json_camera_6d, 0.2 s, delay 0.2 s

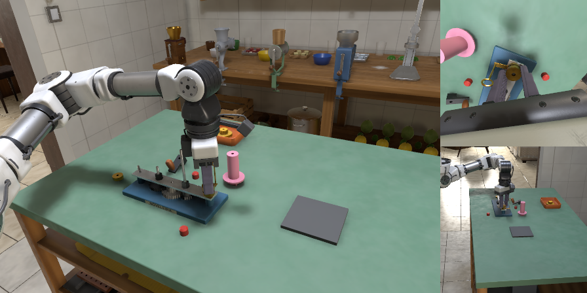R -26 78 678, 6 88 48, 9 47 -88, 26. Base. Camera 458, -6 -88 -47
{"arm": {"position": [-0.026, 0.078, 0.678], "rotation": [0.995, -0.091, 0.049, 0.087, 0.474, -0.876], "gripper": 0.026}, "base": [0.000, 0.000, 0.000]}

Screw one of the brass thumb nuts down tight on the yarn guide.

{"arm": {"position": [-0.025, 0.078, 0.679], "rotation": [0.994, -0.094, 0.054, 0.092, 0.473, -0.876], "gripper": 0.041}, "base": [0.000, 0.000, 0.000]}
